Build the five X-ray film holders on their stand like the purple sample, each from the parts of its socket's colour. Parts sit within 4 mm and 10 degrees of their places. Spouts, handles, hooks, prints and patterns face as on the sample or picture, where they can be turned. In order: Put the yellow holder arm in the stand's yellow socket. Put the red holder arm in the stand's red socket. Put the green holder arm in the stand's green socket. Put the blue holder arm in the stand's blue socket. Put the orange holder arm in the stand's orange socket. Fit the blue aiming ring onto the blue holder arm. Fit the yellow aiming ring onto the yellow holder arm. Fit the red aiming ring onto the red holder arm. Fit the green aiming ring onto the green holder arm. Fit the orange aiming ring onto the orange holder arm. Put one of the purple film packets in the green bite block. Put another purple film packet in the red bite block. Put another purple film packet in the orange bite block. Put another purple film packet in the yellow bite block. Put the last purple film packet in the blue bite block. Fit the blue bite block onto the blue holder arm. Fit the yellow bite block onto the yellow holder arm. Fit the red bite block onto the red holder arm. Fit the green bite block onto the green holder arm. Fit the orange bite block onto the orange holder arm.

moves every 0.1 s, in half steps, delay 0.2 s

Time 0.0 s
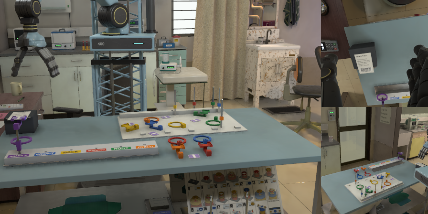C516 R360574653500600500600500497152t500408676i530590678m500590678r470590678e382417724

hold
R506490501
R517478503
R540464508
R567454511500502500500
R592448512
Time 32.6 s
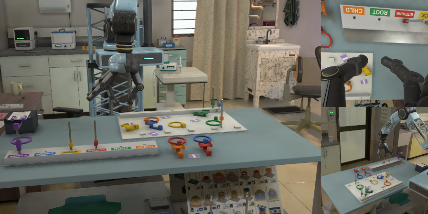C516 R470587586495600498402494483027t500474676i530624658m500524678r470623657e475447681

R590492596502496500500
R590492596502496500500
R590492596502496500500e524470559
R590494596502496500500
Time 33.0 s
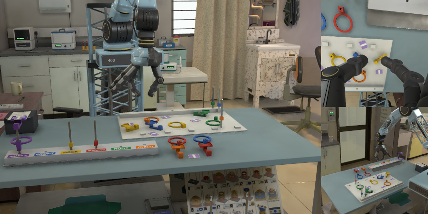C516 R486586603494600498402494480027t500474676i530624658m500524678r470625656e480441691

R588494596502496500500
R590496596502496500500
R592496596500496498500
R590498598500496498500
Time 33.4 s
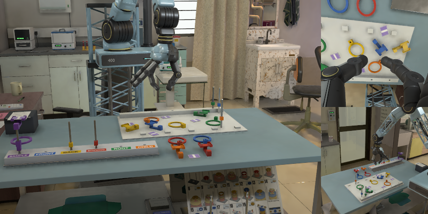C516 R507584626494600498403494477027t500474676i530624658m500524678r470625657e487434707

R590498598502496500500
R590498596502496500500
R590500596502496500500
R588500596500496500500
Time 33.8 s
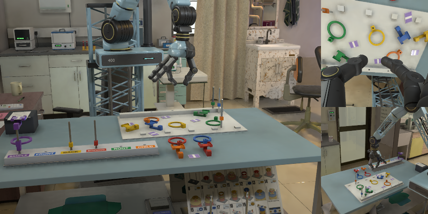C516 R524584644495600498403494475027t500474676i530624658m500524678r470625657e492431716

R590502596500496500500
R590506596502496498500
R588508594502496498500
R583510591
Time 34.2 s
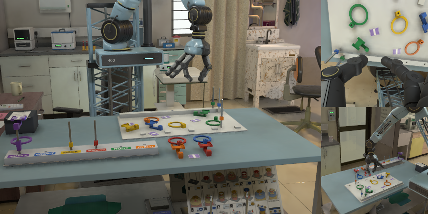C516 R543584664494600498404494472027t500474676i530624658m500524678r470625657e498430727

R577512585
R558518563
R536520538
R516514518
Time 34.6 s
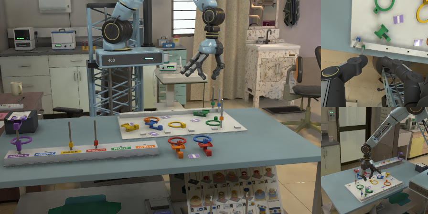C516 R561586683494600498405494471027t500474676i530624658m500524678r470625657e505432736

hold
hold
R498500498500498500500
hold
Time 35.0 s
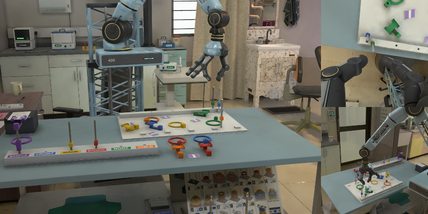C516 R566589689495600498405494471027t500474676i530624658m500524678r470625657e509434737

hold
hold
hold
hold
R498498500
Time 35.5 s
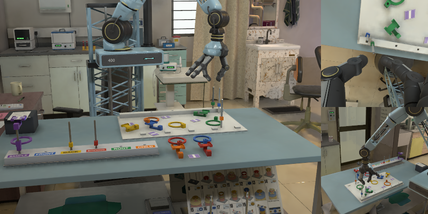C516 R566589688495600498405494470027t500474676i530624658m500524678r470625657e509434737

hold
hold
hold
R500516500500498500500
R500536500500494500500
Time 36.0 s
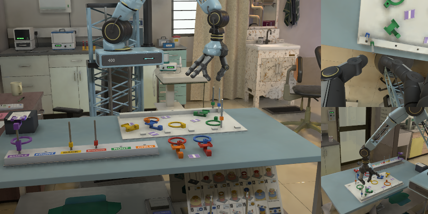C516 R566589688495600498405494470027t500474676i530624658m500524678r470625657e509434737

R500566500500492500500
R502586500500490500500
R500596502500490500500
R500594502500490500500
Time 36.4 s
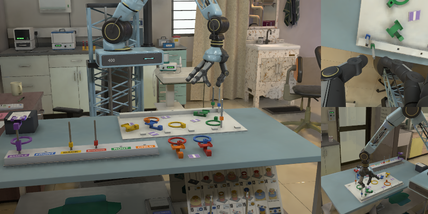C516 R566598688494600498406494466027t500474676i530624658m500524678r470625657e513437735

R498576502
R498554500500498498500
R500534500
R500522500
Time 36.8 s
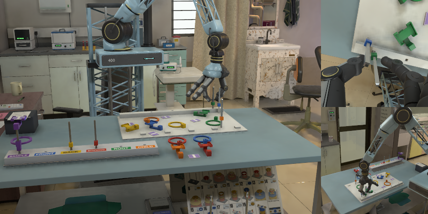C516 R566616688494600498408494460027t500474676i530624658m500524678r470625657e523448729

R500512500
hold
hold
hold
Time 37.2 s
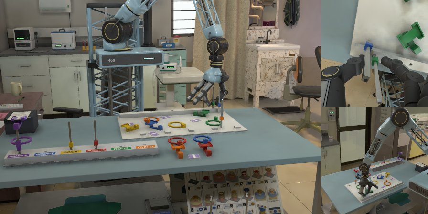C516 R566621688495600498408494460027t500474676i530624658m500524678r470625657e526451727

R500500502t500502500m500499500
R498502502t500505500m500496500
Rt500508500m500492500
Rm500490500
Rt500506498i500499500m500492497r500498502
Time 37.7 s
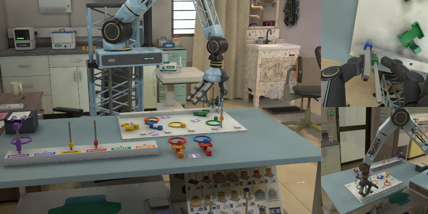C516 R566621689495600498408494460025t500475676i530624658m500523678r470625657e526451727

R500498500t500501500i500501499m500500501r500499500
R500490500t500503499i500501499m500495499e492492499
R500478500t500511496i500500499m500482493r500495504e486486502
R498460500t500520491i500496503m500469484r500494505e477476510
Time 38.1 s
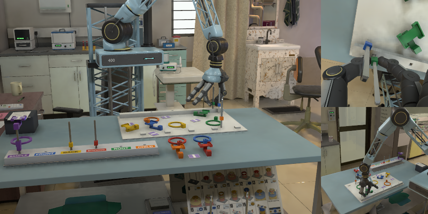C516 R566621689495600498408494460012t500481675i530621660m500517678r470623658e526451727

R498444500t500522490i500493506m500467482r500493506e470466517
R500422500i500494505r500492506e459456524
R500410498i500495503r500492506e451450527
R495416493i500495503r500492505e451456523
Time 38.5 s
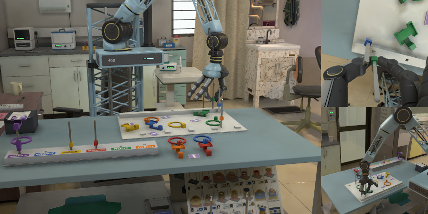C516 R566613689495600498408495461007t500483675i530615665m500514677r470618662e522446729

R486436482i500497502m500469484r500492505e459468510
R468458458t500520491r500492505e463478490
R449470432r500492505e463484474
R431480412500502500500i500503498r500492505e464488460
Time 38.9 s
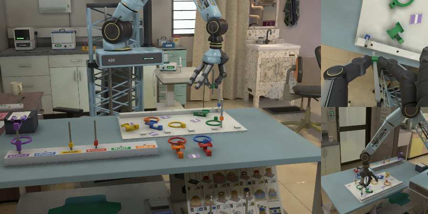C516 R564596686495600498408495461007t500483675i530605673m500514677r470608669e510436732

R424484403500504500500r500491504e465492454
R420488399500506502500e467496452
R420490399500506502500
R420492399500506500500
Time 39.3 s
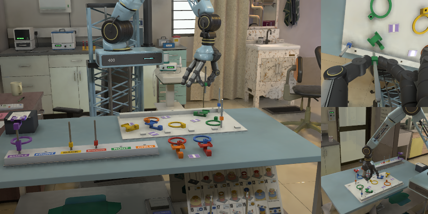C516 R550592668495600498408495462007t500483675i530605672m500514677r470598675e502434723

R420494399500506500500
R418496399498508502500
R420498399498508502500
R420498401498506500500
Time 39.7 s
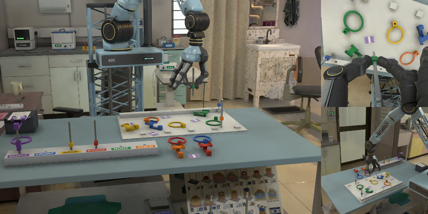C516 R533590647495600499406495466007t500483675i530605672m500514677r470595675e496435712

R420498399500506500500
R420500399500508500500
R422500399498508500500
R420502401498506500500
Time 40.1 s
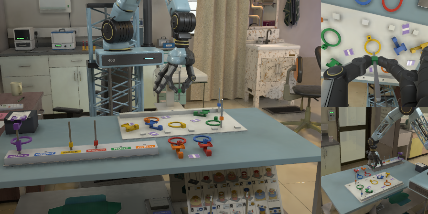C516 R518590629494600499405494470007t500483675i530605672m500514677r470595675e492438704

R418502401498506500500
R420504401500508500500
R422504399498508500500
R420506399498506500500
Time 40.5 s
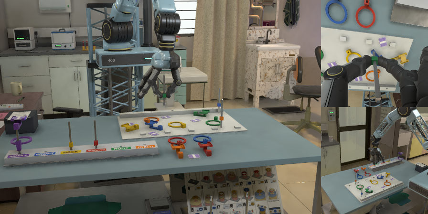C516 R502590608494600499403494475007t500483675i530605672m500514677r470595675e486443691

R420508401498506502500
R420510399498506502500
R422512401498506500500
R422514403
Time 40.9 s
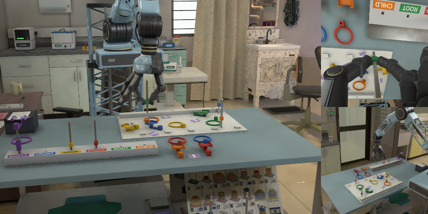C516 R485591587494600499402494480007t500483675i530605672m500514677r470595675e480452678

R426518407498504500500
R442524425
R459532447
R479550474
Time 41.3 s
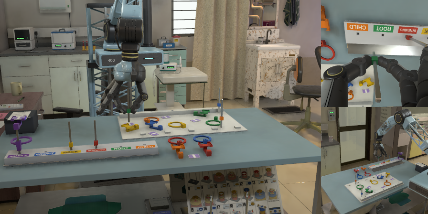C516 R469594566494600499402494483007t500483675i530605672m500514677r470595675e472464664

R495566493e491536475
R502566502e496530479
R500550502
R502528502t500519491m500470484r500499501
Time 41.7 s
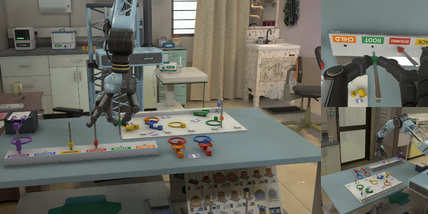C516 R463605559494600499402494484007t500483675i530605672m500514677r470595675e469473657

hold
hold
hold
hold
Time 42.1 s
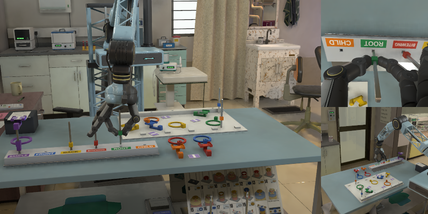C516 R463612559494600499402494484007t500483675i530605672m500514677r470595676e469476655

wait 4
R500504500502498498500
R500510500502496498500
R498516500
R500518502
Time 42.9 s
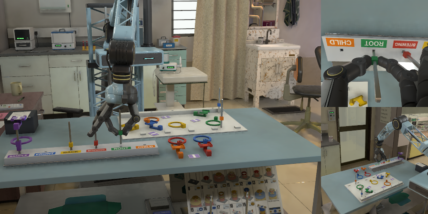C516 R464612559494600499402494483007t500483675i530605672m500514677r470594676e469477655

R500520502
R500522500
R500520500
R500518500
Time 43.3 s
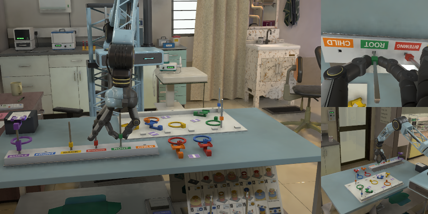C516 R463616559494600499402494482007t500483675i530605672m500514677r470594676e469480653

R500516500
R500514500
R500508500
R500506502500500498500
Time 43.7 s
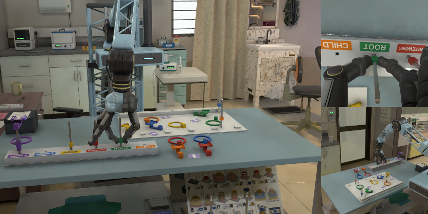C516 R463619559494600499402494482007t500483675i530605672m500514677r470594676e469481652

Rt500520491m500468484
hold
Rt500515493i500502499m500475488
R500504500t500505498i500501500m500491497
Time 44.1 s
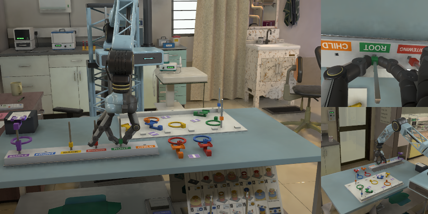C516 R463620559495600499402495482007t500484674i530605672m500514677r470594676e468481652

R500502500t500499500m500500501
Rm500501500
R500500502t500499500
R500490502t500499500m500500499
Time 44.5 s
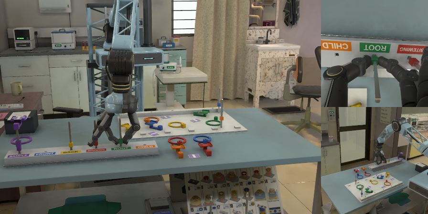C516 R463620559495600499402495482009t500483675i530606672m500515678r470594676e468481652

R500476500t500497500i500502499m500502499r500502499
R498458500t500492500i500508495m500507499r500511494
R498442500t500491501i500512492m500508500r500517491
R500418500t500494501i500509494m500506501r500517490
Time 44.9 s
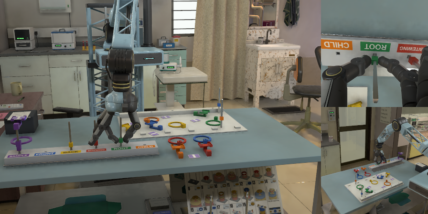C516 R464618559495600499402495482013t500481675i530605672m500517678r470594676e468480653

R502404502i500512491r500516490
R505414507500498500500i500507494r500513490
R514438516500494500500r500511492
R534460536502488500500i500505496r500507494
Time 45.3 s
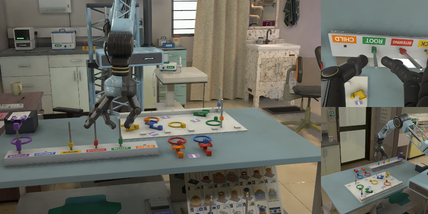C516 R463602560495600499402495482027t500474676i530616664m500525678r470613666e468471658

R554470558502480502500
R568476578500476502500
R577482587500472500500i500505496
R579486589500470500500i500504496
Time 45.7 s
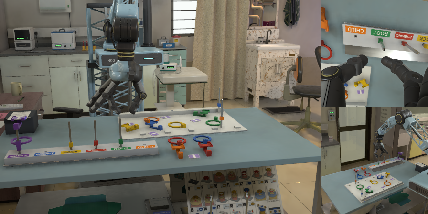C516 R470592567495600499404495474028t500474676i530620661m500525678r470624658e470462665

R579488589502470500500i500503497
R581490591502472500500
R581492591502472500500
R579494591502470500500
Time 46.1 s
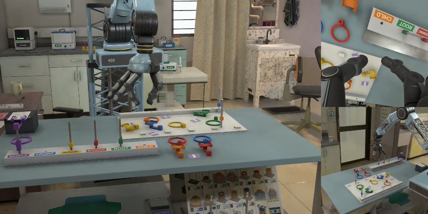C516 R486589585495600497411495454028t500474676i530624657m500525678r470624657e476450678

R579494589500470500500
R579496589500470500500
R579496589502472500500
R579498591502472500500
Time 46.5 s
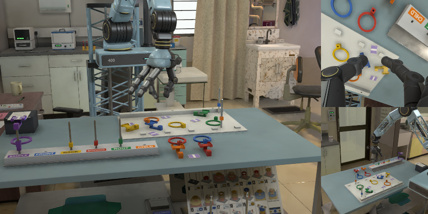C516 R503588604496600496423494436028t500474676i530625657m500525678r470624657e480442689

R579498591502472500500
R579498591502470500500
R581498589500470498500e512484536
R579502589500472498500
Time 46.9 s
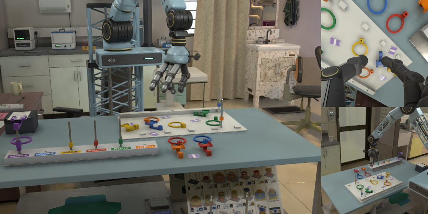C516 R521587625496600495440494420028t500474676i530625657m500525678r470624657e486436702

R577502591500472500500
R581502591502470500500
R581504591502470500500
R579504589500472500500
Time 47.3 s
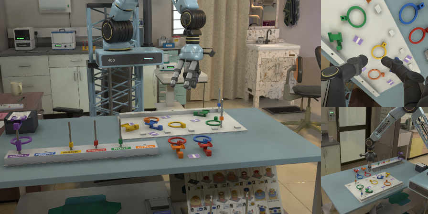C516 R538587644498600494458494409028t500474676i530625657m500525678r470624657e490434709

R579506589500472498500
R579508591500470498500
R577512589502470500500
R573514584502472500500
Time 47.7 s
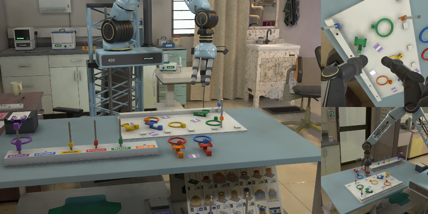C516 R553588660499600494476494403028t500474676i530625657m500525678r470624657e495434715

R568518578500476500500
R550520558500482498500
R532520538500488498500
R514512516
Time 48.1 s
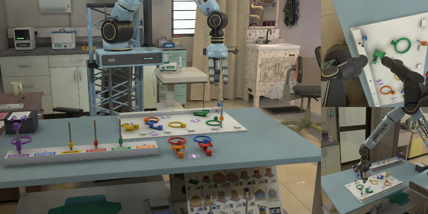C516 R568591678499600494496494400028t500474676i530625657m500525678r470624657e503436720

hold
hold
hold
hold
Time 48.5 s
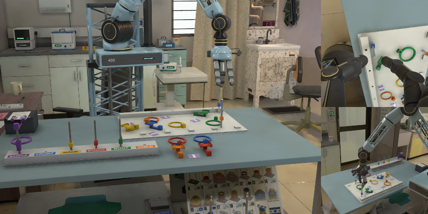C516 R573594683500600494501494400028t500474676i530625657m500525678r470624657e506437721

hold
R498514500
R498532500
R500558500
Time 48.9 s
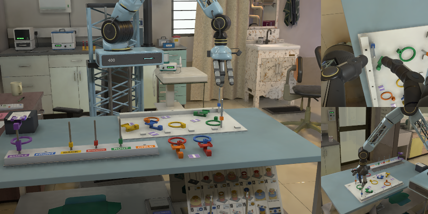C516 R573594683501600494501494400028t500474676i530625657m500525678r470624657e506437721

R498574500500498500500
R498582500
R498576500500500500500
R498562500
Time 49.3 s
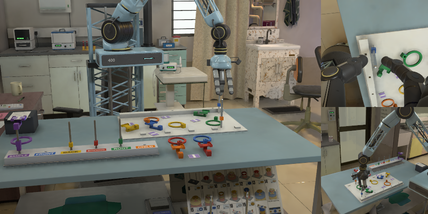C516 R573609682500600494502494400028t500474676i530625657m500525678r470624657e514445717

R498544500
R500528500
R500518502
R500510500
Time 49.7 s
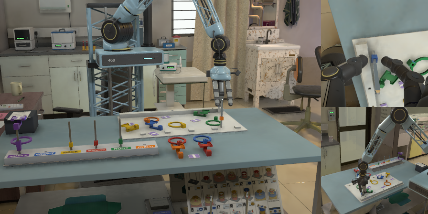C516 R572619682500600495502495400028t500474676i530625657m500525678r470624657e519450714

hold
hold
hold
hold
hold
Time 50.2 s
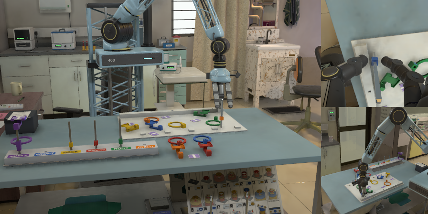C516 R572621682500600494502494400028t500474676i530625657m500525678r470624657e521452714

hold
R498500502
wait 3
R500500498t500503500m500496500
R500502496t500506500m500493500
Rt500510500m500490500
R500500500t500502500m500496499
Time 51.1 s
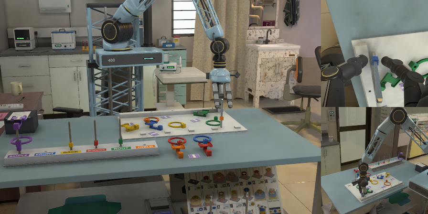C516 R572621682500600494502494400027t500474676i530625657m500524678r470624657e521452714

Rt500509497i500495504m500486495r500496504
R500498500t500501500i500500501m500498500r500501500
R498490500e490494497
R496480498t500509497i500498502m500488495r500499501
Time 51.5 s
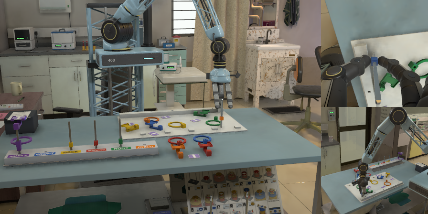C516 R572621682500600494502494400012t500480675i530624657m500516677r470624657e521452714

R487470491t500518492i500493506m500474486r500495505
R472464477t500522490m500468482r500491508
R450458460i500492506r500491507
R427454446t500521490i500492506r500492506
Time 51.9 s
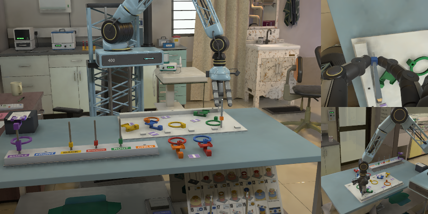C516 R571617682500600494502494400008t500482675i530621660m500514677r470622659e518450713

R413454432500498500500i500492505m500469483r500492506
R405458427500496500500i500492505r500492505
R403462425i500492505r500493504
R401466425500496502500i500492505r500497502
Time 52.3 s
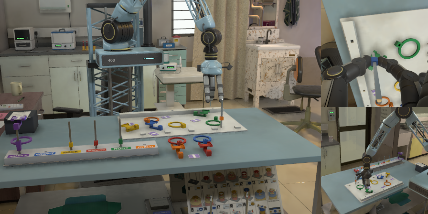C516 R558608671501600494502494400007t500483675i530611667m500514676r470612667e505442710

R402470423500496502500i500492505r500495503
R402472423500496500500
R402474423500496500500i500496502r500497502
R400476423r500498501
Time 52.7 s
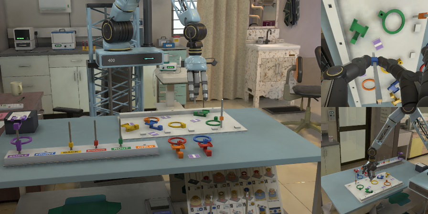C516 R537601656501600494505494400007t500483675i530602673m500514676r470606671e489437704

R400476423500496502500e429492472
R400478423i500498500r500500499
R400480423500496500500i500498501r500499500
R400482423500496500500i500497501r500498501
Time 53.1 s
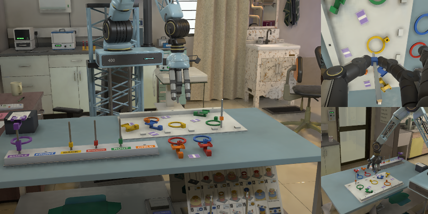C516 R517596640501600494508494400007t500483675i530598675m500514676r470601674e474434698

R400484423r500495502
R400486423500496502500
R400488423
R400488423498496500500r500497501
